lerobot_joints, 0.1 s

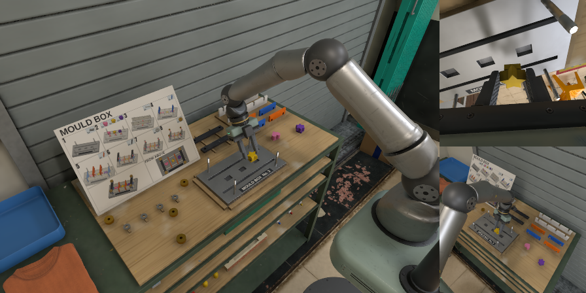R joints -13 49 -5 83 5 74 17, 539 96 87, -43 -5 -90, -15 -98 13, 38. Torso joints 531. Camera -15 710 807, 59 -49 -64, -65 -76 0
{"j1.pos": -13.4, "j2.pos": 49.1, "j3.pos": -4.8, "j4.pos": 83.1, "j5.pos": 4.9, "j6.pos": 73.5, "j7.pos": 17.1, "grip.pos": 35, "t1.pos": 531.0}

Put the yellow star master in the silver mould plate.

{"j1.pos": -13.0, "j2.pos": 51.8, "j3.pos": -1.0, "j4.pos": 79.3, "j5.pos": 5.4, "j6.pos": 75.4, "j7.pos": 10.8, "grip.pos": 0, "t1.pos": 531.0}
